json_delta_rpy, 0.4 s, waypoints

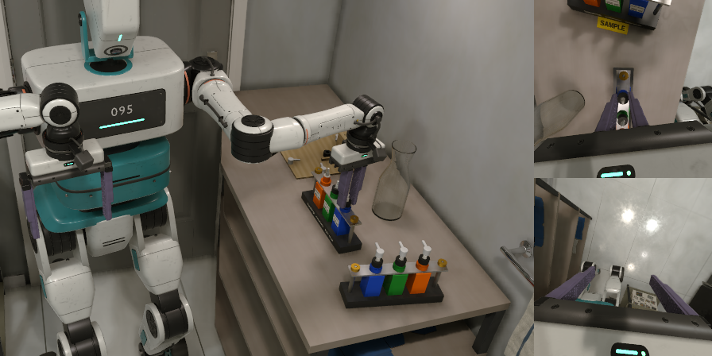R 332 -168 257, 0 0 -100, 0 -100 0, 128. L 353 505 121, 0 0 -100, 2 -100 0, 24. Base. Camera 1310 -381 1088, -67 45 -58, 49 87 10

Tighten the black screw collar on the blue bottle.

{"right": {"position": {"x": -0.5, "y": -0.6, "z": 0.3}}, "left": {"position": {"x": 0.2, "y": 0.7, "z": -0.8}, "rotation": {"roll": 0.1, "pitch": 0.1, "yaw": -0.9}, "grip": 0.26}, "base": {"forward": -0.2, "left": 0.0, "turn_left": 0.0}}
